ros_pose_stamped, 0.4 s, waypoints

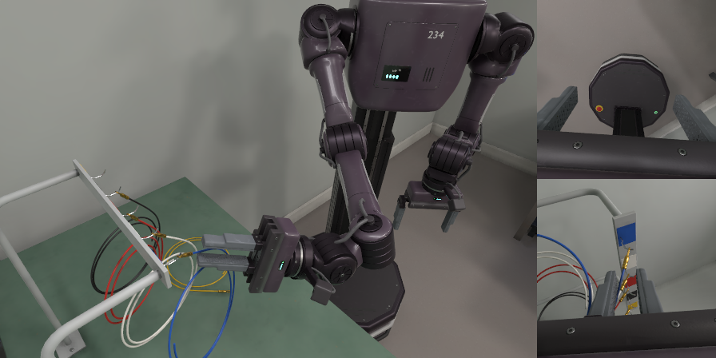R 673 -405 354, 27 -90 34, -26 27 93, 22. L 357 48 119, 0 0 -100, 0 -100 0, 110. Camera 1001 -313 741, -79 -3 -61, -5 100 2
right_pose: {position: {x: 0.6727, y: -0.4053, z: 0.3536}, orientation: {x: 0.573, y: 0.036, z: 0.188, w: 0.797}}
right_gripper: {position: 0.0216}
left_pose: {position: {x: 0.3572, y: 0.0481, z: 0.1191}, orientation: {x: 1.000, y: -0.001, z: 0.001, w: 0.002}}
left_gripper: {position: 0.1100}

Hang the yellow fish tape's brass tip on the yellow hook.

right_pose: {position: {x: 0.6297, y: -0.3945, z: 0.3214}, orientation: {x: 0.612, y: 0.243, z: 0.199, w: 0.726}}
left_pose: {position: {x: 0.3563, y: 0.0477, z: 0.1195}, orientation: {x: 1.000, y: -0.001, z: 0.001, w: 0.001}}
